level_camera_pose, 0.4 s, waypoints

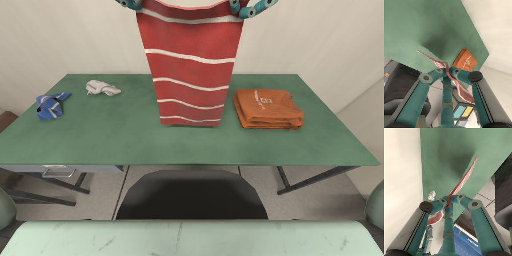R 101 51 356, -29 85 44, -26 37 -89, 2, tips 0 -3 148, 10 8 147, -8 7 147. L -130 51 407, 31 86 40, 25 -48 84, 0, tips 0 11 148, 4 -4 148, -5 -5 148. Base. Head 0 52. Camera 1363, 0 79 61, 100 0 0
R525513339471585544474537411002t500500500i500500500m500500500 L467513352531586540525452584000t500500500i500500500m500500500 B500500500 E500500

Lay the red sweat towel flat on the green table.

R518515332474588539451523416050t500535472i461476461m537476461 L465515362527590535546456577054t500464473i460525456m539524457 E499500
